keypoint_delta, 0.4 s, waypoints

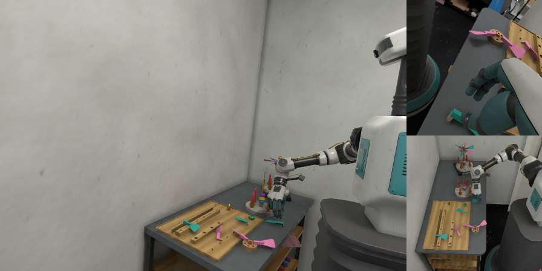R 420 481 1096, 15 98 -13, -62 -1 -78, 22, tips 15 28 124, 24 65 125, 6 65 125, -10 41 66, -22 39 60. Base. Camera 545, 1 12 99, 100 -9 0

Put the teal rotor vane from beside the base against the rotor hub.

R502508509502498496506499504t500500500i500500500m500500501r500499501l501499500 B500500500
